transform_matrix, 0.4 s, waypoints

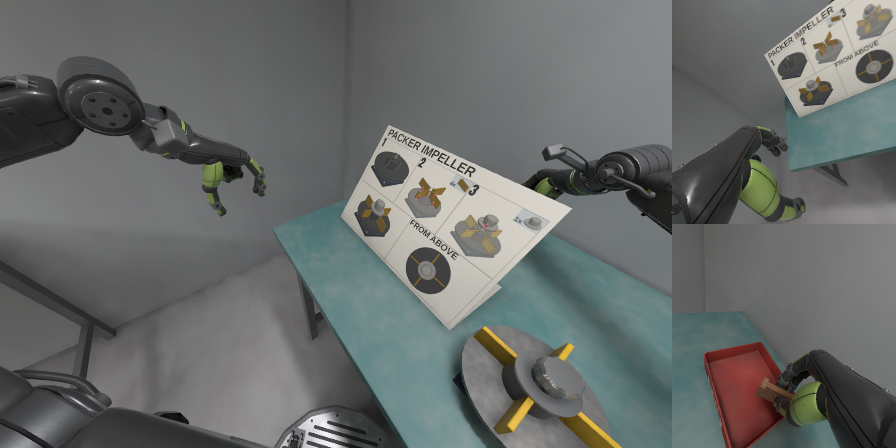R 661 -358 121, 13 21 -97, 97 -22 8, 3, tips 15 38 124, 24 56 125, 5 56 125, -10 43 56, -22 42 51. L 411 275 219, 0 0 -100, -89 45 0, 69, tips 16 -5 124, 24 -88 125, 6 -88 125, -10 -40 66, -21 -39 59. Base. Head 12 43. Camera 102 17 482, 72 15 -68, 21 -98 0
right matrix: 0.196 0.972 0.130 0.661 0.952 -0.220 0.214 -0.358 0.237 0.082 -0.968 0.121; gripper: 0.003; thumb: 0.015 0.038 0.124; index: 0.024 0.056 0.125; middle: 0.005 0.056 0.125; ring: -0.010 0.043 0.056; little: -0.022 0.042 0.051
left matrix: -0.451 -0.893 0.001 0.411 -0.893 0.451 0.001 0.275 -0.001 -0.001 -1.000 0.219; gripper: 0.069; thumb: 0.016 -0.005 0.124; index: 0.024 -0.088 0.125; middle: 0.006 -0.088 0.125; ring: -0.010 -0.040 0.066; little: -0.021 -0.039 0.059
base: 0.000 0.000 0.000
head: 0.212 0.749

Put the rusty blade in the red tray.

right matrix: 0.161 0.978 0.130 0.693 0.960 -0.186 0.211 -0.337 0.231 0.091 -0.969 0.069; gripper: 0.000; thumb: 0.016 0.058 0.116; index: 0.021 0.045 0.120; middle: 0.005 0.047 0.120; ring: -0.010 0.042 0.056
left matrix: -0.451 -0.893 0.000 0.412 -0.893 0.451 0.001 0.276 -0.001 0.000 -1.000 0.218; index: 0.024 -0.089 0.126; middle: 0.006 -0.089 0.125
